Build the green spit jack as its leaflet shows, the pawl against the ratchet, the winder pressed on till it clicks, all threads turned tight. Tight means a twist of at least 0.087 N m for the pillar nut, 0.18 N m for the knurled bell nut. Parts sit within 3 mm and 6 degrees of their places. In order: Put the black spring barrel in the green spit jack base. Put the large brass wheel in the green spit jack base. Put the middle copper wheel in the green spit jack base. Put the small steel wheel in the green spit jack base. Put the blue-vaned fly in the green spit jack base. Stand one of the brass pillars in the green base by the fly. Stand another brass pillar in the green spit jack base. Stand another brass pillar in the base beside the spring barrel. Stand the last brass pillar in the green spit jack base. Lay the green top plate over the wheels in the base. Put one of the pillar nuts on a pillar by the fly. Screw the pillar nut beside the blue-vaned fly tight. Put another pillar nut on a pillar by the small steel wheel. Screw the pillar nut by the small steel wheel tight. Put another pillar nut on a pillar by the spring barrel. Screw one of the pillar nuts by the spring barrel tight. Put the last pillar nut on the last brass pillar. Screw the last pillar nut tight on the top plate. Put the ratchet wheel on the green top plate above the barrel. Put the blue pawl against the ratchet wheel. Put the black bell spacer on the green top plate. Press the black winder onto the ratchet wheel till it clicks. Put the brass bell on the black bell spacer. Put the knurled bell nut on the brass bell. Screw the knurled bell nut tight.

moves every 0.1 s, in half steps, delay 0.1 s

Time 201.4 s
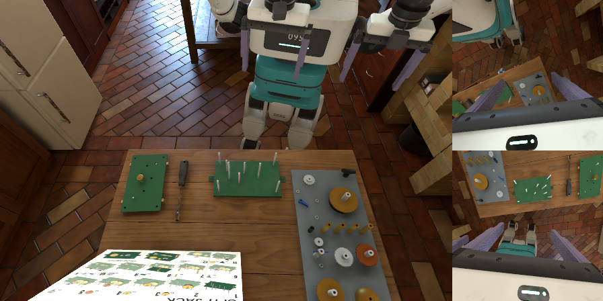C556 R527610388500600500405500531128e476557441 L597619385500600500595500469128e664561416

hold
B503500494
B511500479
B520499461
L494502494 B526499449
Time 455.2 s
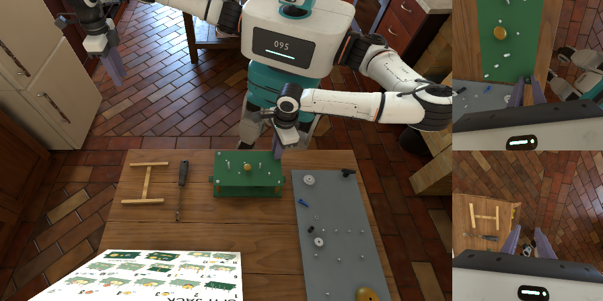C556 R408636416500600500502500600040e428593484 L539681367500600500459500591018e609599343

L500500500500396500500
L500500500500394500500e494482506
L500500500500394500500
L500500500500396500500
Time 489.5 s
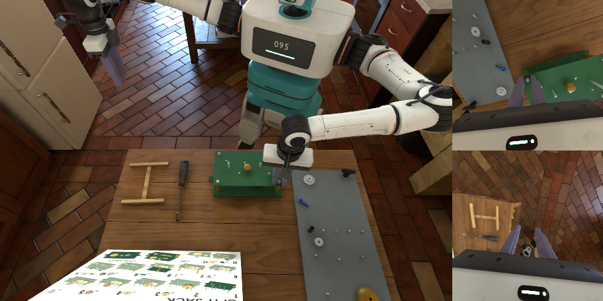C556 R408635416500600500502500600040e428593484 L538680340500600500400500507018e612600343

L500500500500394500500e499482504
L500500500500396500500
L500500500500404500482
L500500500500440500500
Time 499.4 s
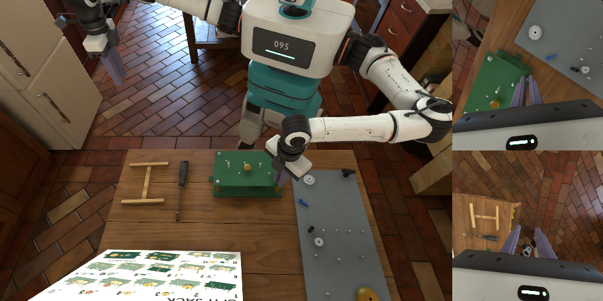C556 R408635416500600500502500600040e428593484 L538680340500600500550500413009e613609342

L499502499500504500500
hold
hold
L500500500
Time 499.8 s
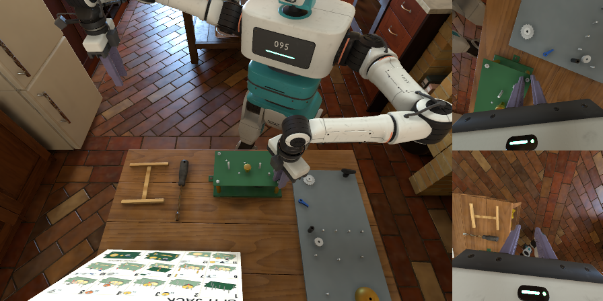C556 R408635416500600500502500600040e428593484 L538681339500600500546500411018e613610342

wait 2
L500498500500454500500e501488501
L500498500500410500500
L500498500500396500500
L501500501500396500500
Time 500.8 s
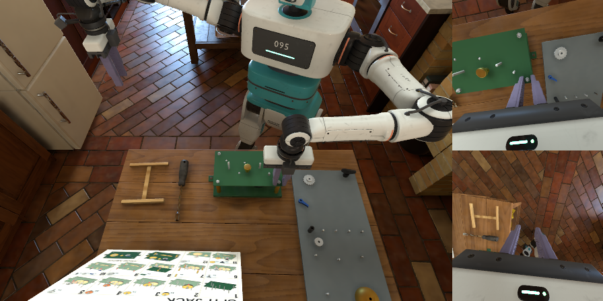C556 R408635416500600500502500600040e428593484 L538680339500600500599500515018e613607342

L500500500500396500500
L501500499500394500500
L500500500499394501500e501490501
L500500500499396501500
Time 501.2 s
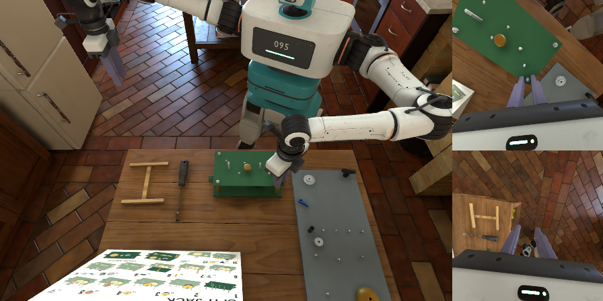C556 R408635416500600500502500600040e428593484 L538680339500600500557500582018e613605342

L500500500500396500500
L500500500501394501500e499492501
L500500500500394500500
L500500500500396500500
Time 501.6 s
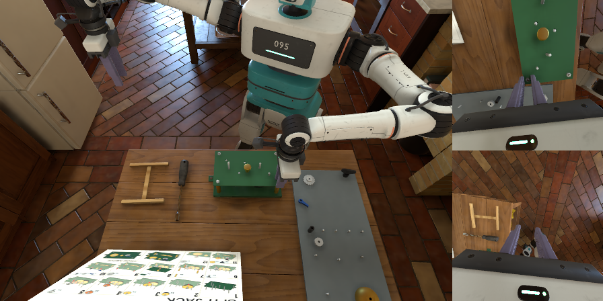C556 R408635416500600500502500600040e428593484 L538680339500600500481500598018e613604342

L500500500500396500500
L500500500500394500500e500486503
L500500500500394500500
L500500500500396500500
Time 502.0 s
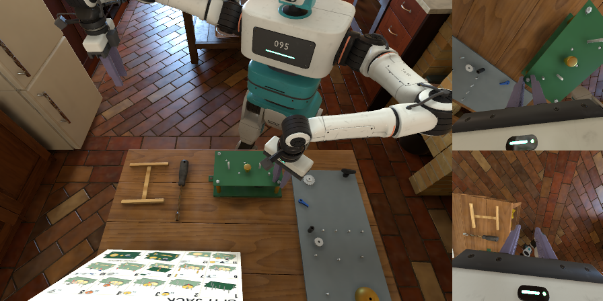C556 R408635416500600500502500600040e428593484 L538680339500600500416500554018e612602343

L500500500500396500500
L500500500500396500500
L500500500500396500500e496484504
L500500500500394500500
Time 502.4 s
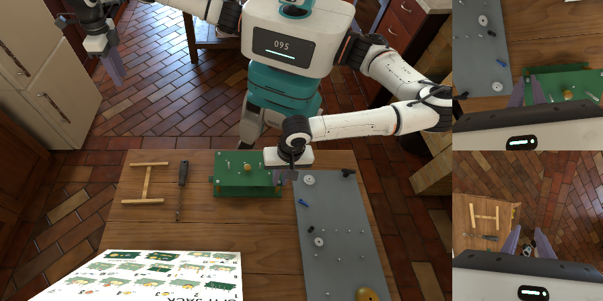C556 R408635416500600500502500600040e428593484 L538681340500600500403500477018e612600343

L500498500500394500500
L500500500500402500482
L500500500499440499500
hold
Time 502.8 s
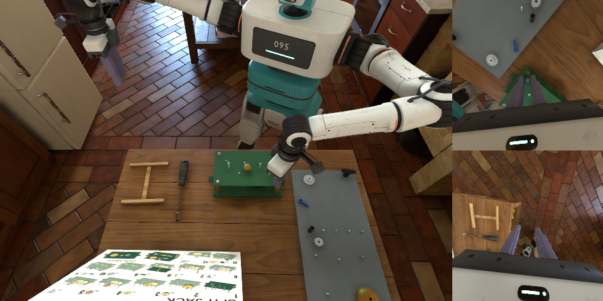C556 R408635416500600500502500600040e428593484 L538680339500600500444500417018e612598344

L500500500500498500500
L500500500500508500500
L500500500500546500500
L500500500500586500500
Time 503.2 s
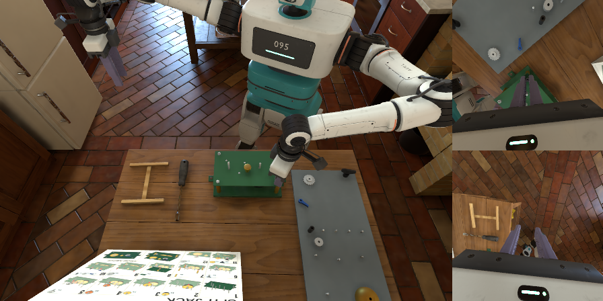C556 R408635416500600500502500600040e428593484 L538680340500600500440500420009e612598344

L500500500500604500500
L500500500500606500500e501506499
L500500500500606500500
L500500500500606500500
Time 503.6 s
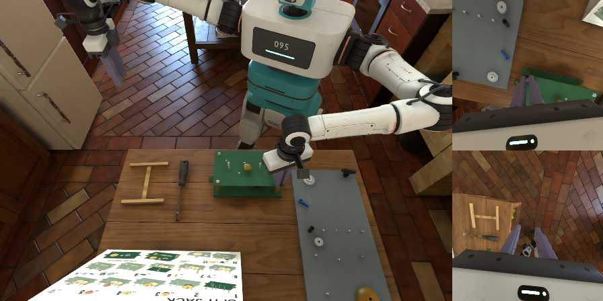C556 R408635416500600500502500600040e428593484 L538680340500600499401500485009e612600343

L500500500500606500500
L500500500500608500500
L500500500500608500500e501506499
L500500500500606500500
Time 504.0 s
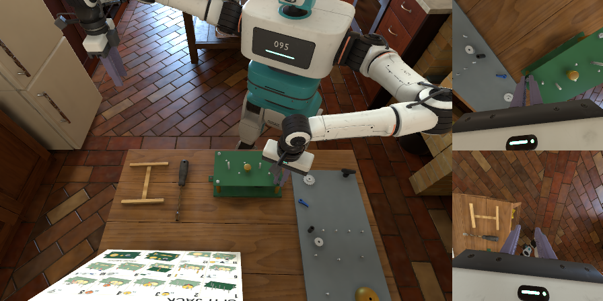C556 R408635416500600500502500600040e428593484 L538680340500600500422500562009e613603343

L500502500500606500500
L500502500500608500500
L500502500500608500500e500502500
L500502500500606500500
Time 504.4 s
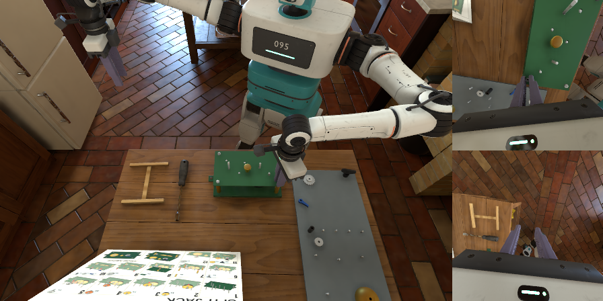C556 R408635416500600500502500600040e428593484 L538680340500600500492500600009e613604342

L500502500500606500500
L501502499500606500500
L501502499499608499500
L501502499499608499500
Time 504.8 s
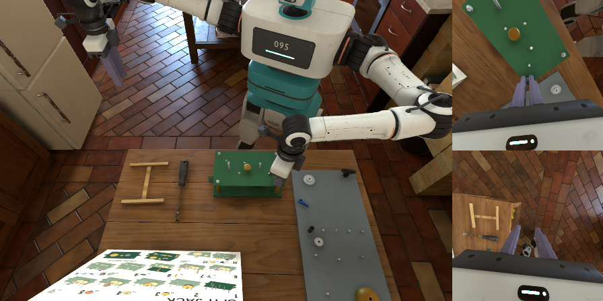C556 R408635416500600500502500600040e428593484 L538680340500600500567500574009e613606342

L500502500500606500500e500500500
L500502500500606500500
L500502500500608500500
L500502500500602500500
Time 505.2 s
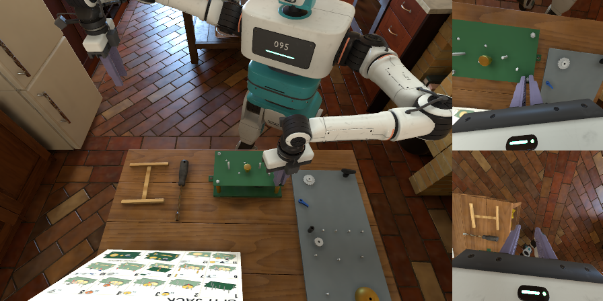C556 R408635416500600500502500600040e428593484 L538681340500600500600500502009e613607342

L500502500500564500500
hold
L500502500500504500500
hold
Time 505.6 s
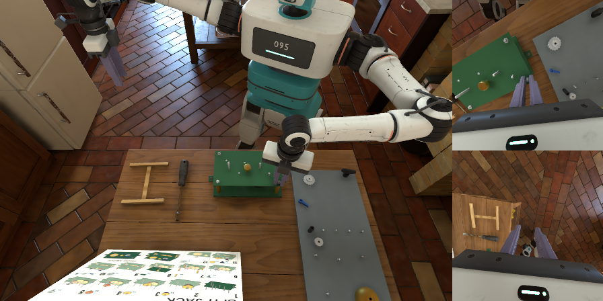C556 R408635416500600500502500600040e428593484 L538681340500600500594500465010e613608342

L500502500500502500510
L500502500500500500508
L500502500500500500500
hold
L500498500
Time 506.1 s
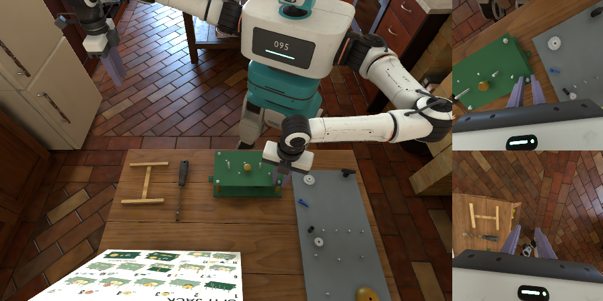C556 R408635416500600500502500600040e428593484 L538681340500600500593500464018e613608342

L500488500
L500474500
L504452501500496500500
L513436504500490500500
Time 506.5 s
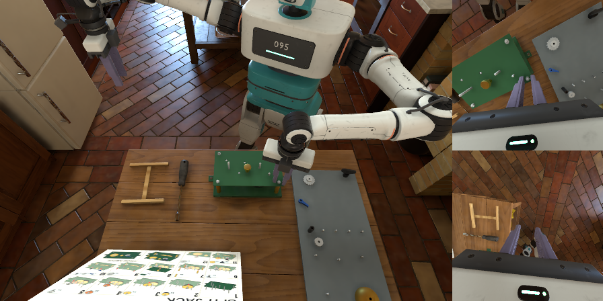C556 R408635416500600500502500600040e428593484 L538675340500600500594500466018e614606342

L528446509500480500500
L541470513500472500530e539482509
L548498518500468500500e545494509
L548520518501464499500e545504509
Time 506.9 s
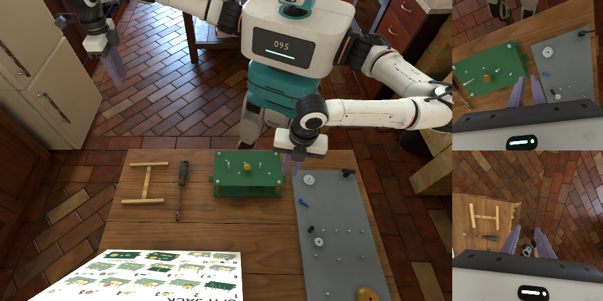C556 R408635416500600500502500600040e428593484 L546668343499600499599500484024e622602344

L548528518501464499500
L551528518500464500500
L551530518500464500500
L551530518501466499500
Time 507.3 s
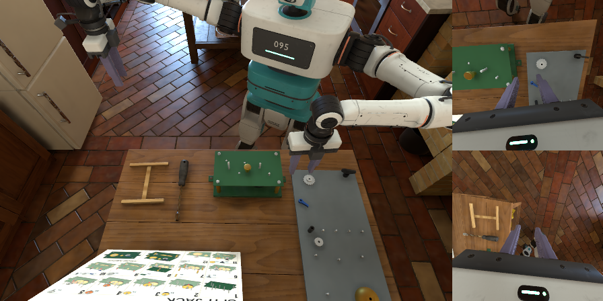C556 R408635416500600500502500600040e428593484 L557674347500600499599501513048e633605347

L546526516501468499500
L541526516500470500500
L534540512500476500500
L528552509501482499500
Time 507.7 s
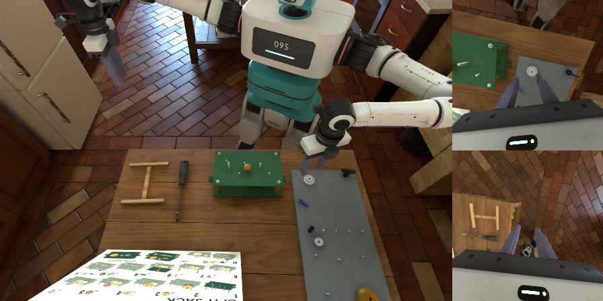C556 R408635416500600500502500600040e428593484 L567681350500600499594501534048e642609350

L517552506501488499500
L506544503
L500528500
L500514500
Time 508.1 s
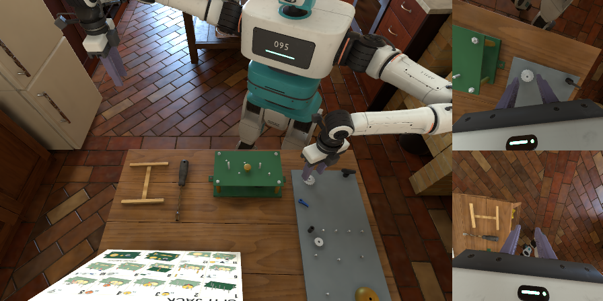C556 R408635416500600500502500600040e428593484 L569691351500600500592500539048e643613351

L500506500
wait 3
L500500500
hold
hold
L500508500500502500500
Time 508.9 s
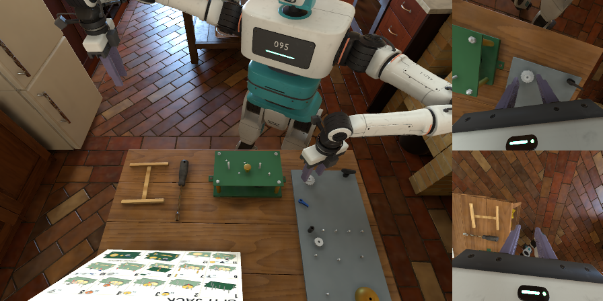C556 R408635416500600500502500600040e428593484 L569691351500600500592500539048e643613350

L500516500e499498499
L500526497500504500500
L500532497
L500530500500502500500
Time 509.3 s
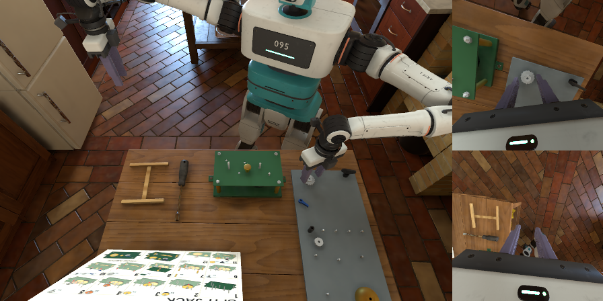C556 R408635416500600500502500600040e428593484 L569696350500600500593500537048e642614350

L500520500
L500510500
hold
L500500500
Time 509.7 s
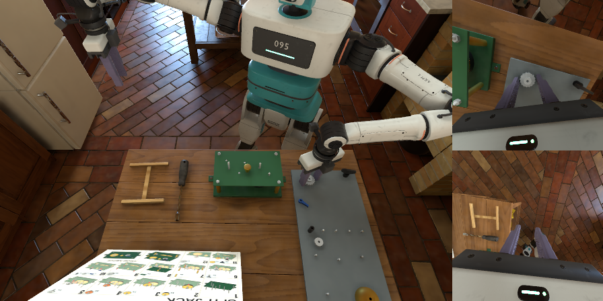C556 R408635416500600500502500600040e428593484 L569700350500600500593500537048e642615350

L500500500500500500460
L500500500500500500460
L500500500500500500460
L500500500500500500460
L500500500500500500490
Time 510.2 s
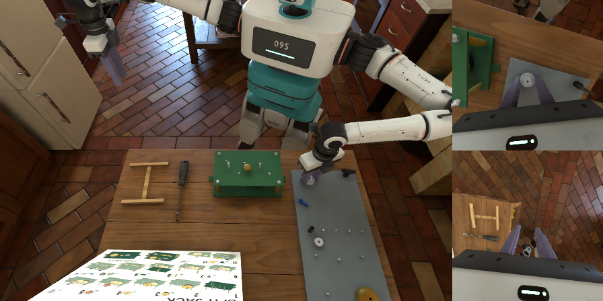C556 R408635416500600500502500600040e428593484 L569700350500600500593500537038e642616350

L500500500500500500490
L500498500500500500490
L500490500
L500480500
L500468500
L496456499500498500500
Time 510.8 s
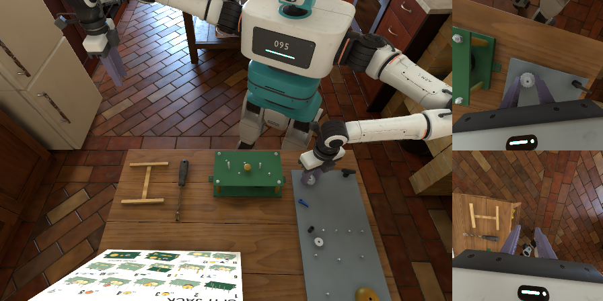C556 R408635416500600500502500600040e428593484 L569697350500600500593500537038e643614350

L484444501500492500500
L475436502500486500500
L462446504500478500500e465468487
L453460504500470500500
